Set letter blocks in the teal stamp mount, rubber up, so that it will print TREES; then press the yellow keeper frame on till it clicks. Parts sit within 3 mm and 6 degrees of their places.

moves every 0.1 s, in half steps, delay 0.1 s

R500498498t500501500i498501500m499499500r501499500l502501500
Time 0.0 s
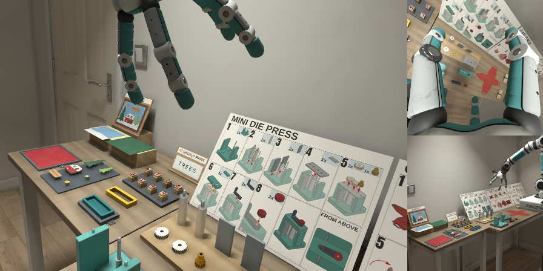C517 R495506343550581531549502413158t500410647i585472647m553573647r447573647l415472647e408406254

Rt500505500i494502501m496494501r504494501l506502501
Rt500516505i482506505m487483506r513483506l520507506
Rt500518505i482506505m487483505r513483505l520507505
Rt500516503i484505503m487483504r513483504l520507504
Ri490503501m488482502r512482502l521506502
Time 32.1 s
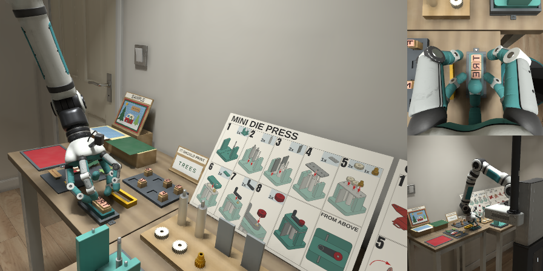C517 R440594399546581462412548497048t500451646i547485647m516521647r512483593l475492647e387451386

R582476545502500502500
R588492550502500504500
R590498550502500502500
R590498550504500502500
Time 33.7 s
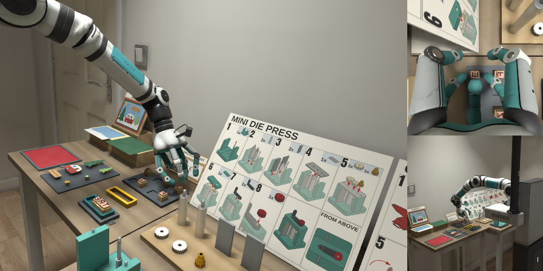C517 R490593428541584464410544499048t500451646i547485647m516521647r512483593l475492647e404487387

R500498498
hold
hold
hold
R500510498
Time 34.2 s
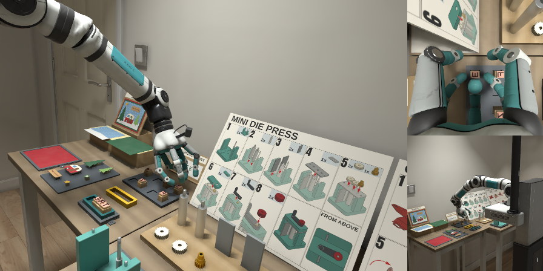C517 R490593428541584465410544499048t500451646i547485647m516521647r512483593l475492647e404487387

R500522500
R500530498
R498528498
R498520498
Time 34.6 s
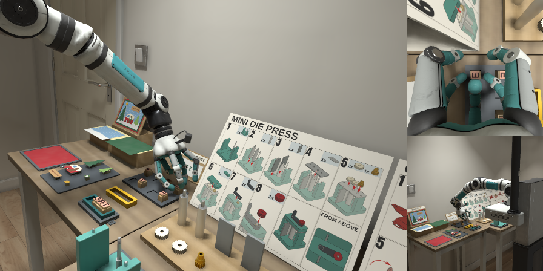C517 R490598428541584464410544499048t500451646i547485647m516521647r512483593l475492647e404491387

R498510498
R500502498
hold
hold
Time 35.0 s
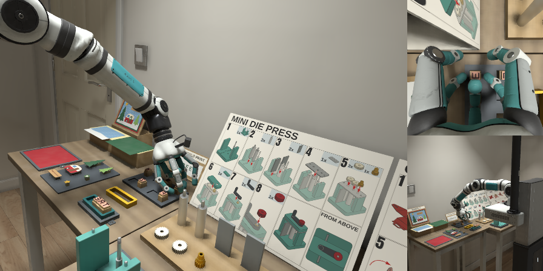C517 R490601428541584465410544499048t500451646i547485647m516521647r512483593l475492647e404494387

hold
Rm495493501l508503501
hold
Rm494492499l509503500
Rm496494498l507502498
Rm494493497l509503497
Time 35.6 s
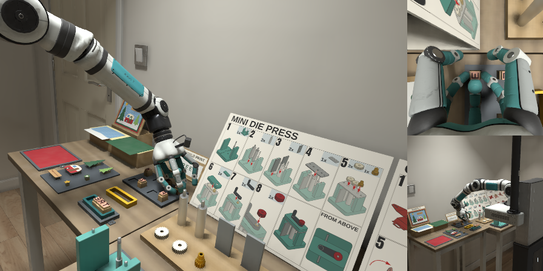C517 R490601428541584465410544499043t500451646i547485647m512516649r512483593l481494648e404494387

Rm491490495l512506495
Rm489488493l514508493
Rm487487491l516509491
Rm485488490l516510490
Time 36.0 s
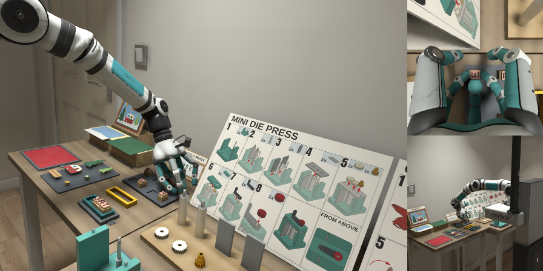C517 R490601428541584465410544499042t500451646i547485647m512514649r512483593l483493649e404494387

Rm484489490l516511490
hold
hold
R500474498
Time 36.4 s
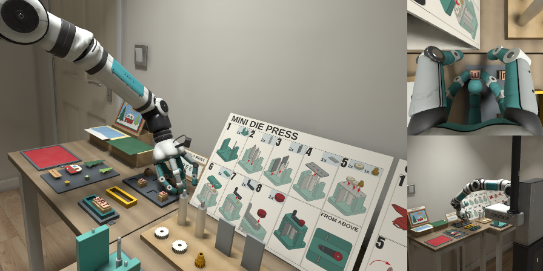C517 R490601428541584465410544499042t500451646i547485647m511514649r512483593l483494649e404494387

R498446498502500500500
R490424494504506500500
R479420485510516500500
R469440481524542503500
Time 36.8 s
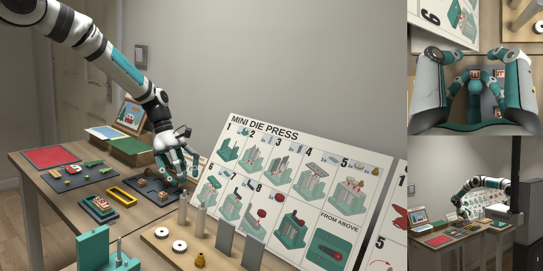C517 R489591428541584465410544501042t500451646i547485647m511514649r512483593l483494649e403484387

R463468476536568505500
R455490474536582507500
R449496470534586511500
R447498470529588513500
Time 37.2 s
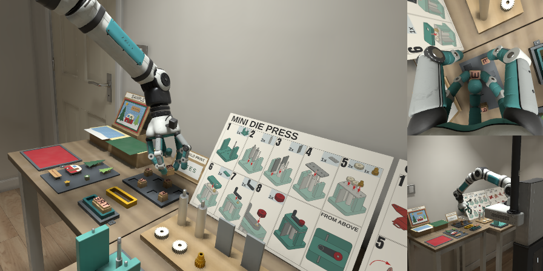C517 R480583423524593471421536549042t500451646i547485647m511514649r512483593l483494649e404469382

R449498468525590515500
R447500470521590517500
R449500470517590519500
R449500470513590521500
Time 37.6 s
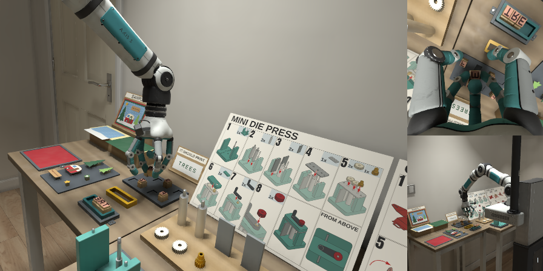C517 R468583417498598483468516593042t500451646i547485647m511514649r512483593l483494649e406461375

R449500470511590522500
R449498470507590524500
R451500470503590526500
R451500470501590528500
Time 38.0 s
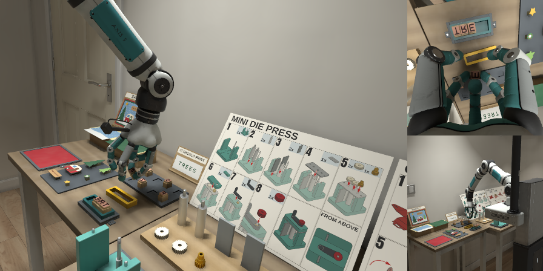C517 R456583411477597500533508594042t500451646i547485647m511514649r512483593l483494649e408455368

R451500470499588532500
R451500472495586534500
R453502472493584534500
R461504476493576534500
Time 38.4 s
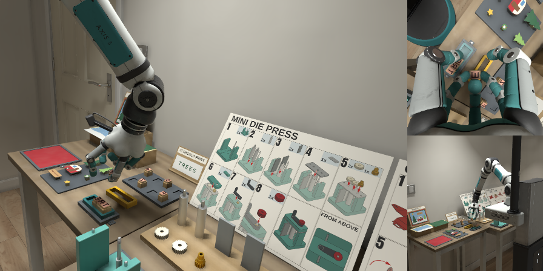C517 R445583406462590519582524553042t500451646i547485647m511514649r512483593l483494649e410450360

R467508481493566532500
R475516485493548524500
R478522487495528514500
R486524491498514506500
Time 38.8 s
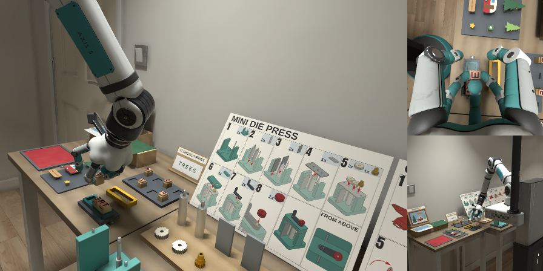C517 R438585402456583535589545507042t500451646i547485647m511514649r512483593l483494649e412450355

R494522496500504502500
R498514498
R498508498
hold
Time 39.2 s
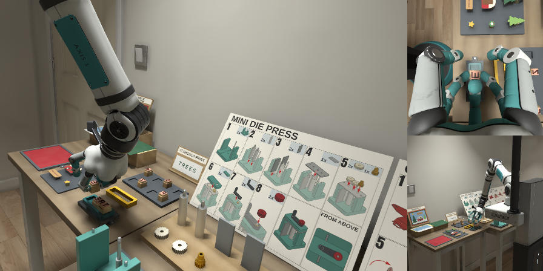C517 R436590401455582537588548501042t500451646i547485647m511514649r512483593l483494649e414453355

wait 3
R498498500
hold
R496498500
hold
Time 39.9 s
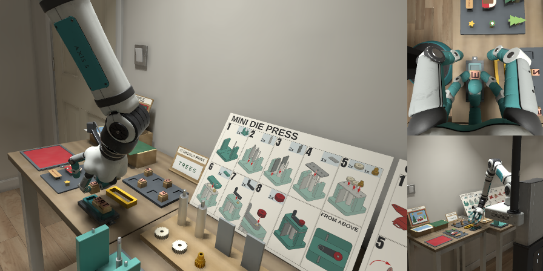C517 R436590401456582537588547501042t500451646i547485647m511514649r512483593l483494649e414453356

hold
hold
R498516498506498500500
R498534496510496500500
R500536496
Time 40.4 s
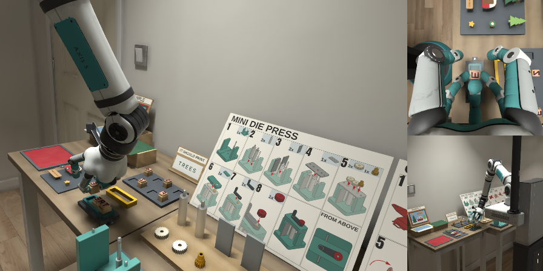C517 R435592402455581538588547503042t500451646i547485647m511514649r512483593l483494649e414454356

R500526498504498500500
R500516496
R504508492
hold
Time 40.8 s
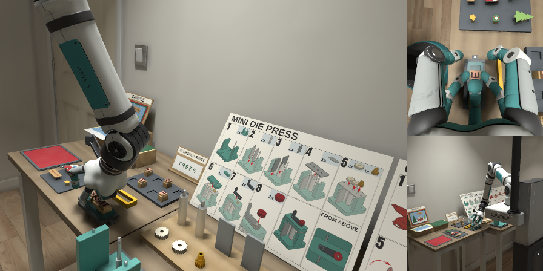C517 R436598401454579540588548506042t500451646i547485647m511514649r512483593l483494649e417460356

hold
hold
Rm505508500l491497500
Rm505507500l492497500
Rm505507500l492497500
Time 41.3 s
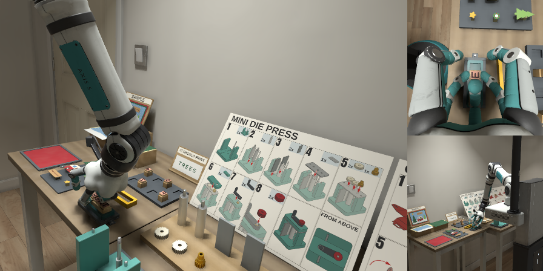C517 R436598401454579540588548506043t500451646i547485647m511515648r512483593l483493648e418461355

Rm506507501l492498501
Rm502502500l497500500
Rm500500499l500501499
Rm498498498
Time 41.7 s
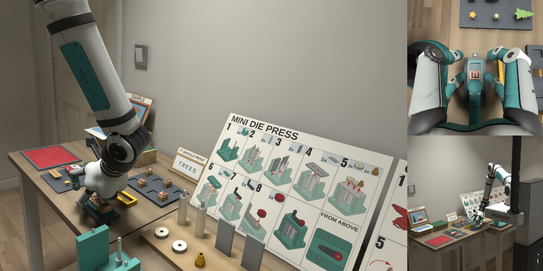C517 R436598401454579540588548506049t500451646i547485647m517523649r512483593l473490649e418461355

Rl501501499
hold
Rl500500499
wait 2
R500476500
R502450500500498498500
R510438508502484492500
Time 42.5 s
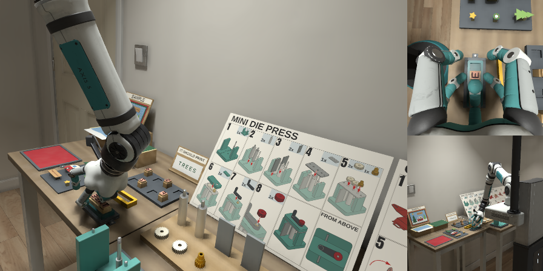C517 R436597401454579540588548506047t500451646i547485647m515521647r512483593l475492647e417459355

R517442517505468484500
R525460523507446476500
R529478527509426468500
R533492531507418466500
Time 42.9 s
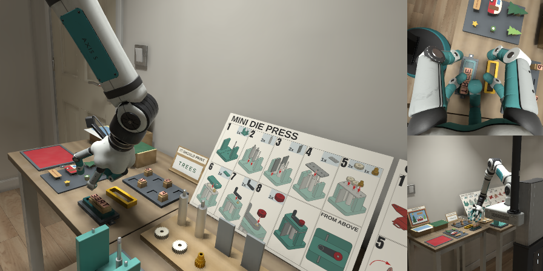C517 R440585404455584532588536529047t500451646i547485647m515521647r512483593l475492647e413452357

R535496533507418466500
R537498533505416468500
R537496533503416472500
R537498533501416474500
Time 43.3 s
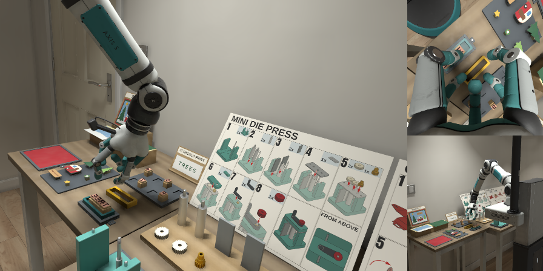C517 R448584410464593510558514580047t500451646i547485647m515521647r512483593l475492647e410455365

R537498533499414474500
R537498535495414476500
R537498535491414478500
R539498534487414481500
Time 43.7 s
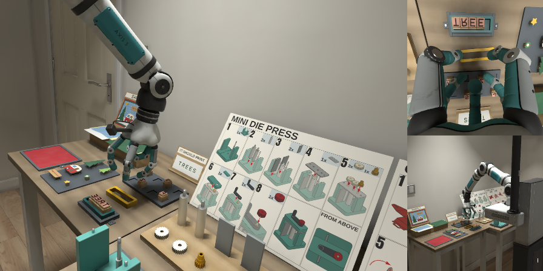C517 R458584418482598491498509600047t500451646i547485647m515521647r512483593l475492647e406459374

R539498534485414483500
R539500536481414483500
R539500536479416483500
R539500536475418487500
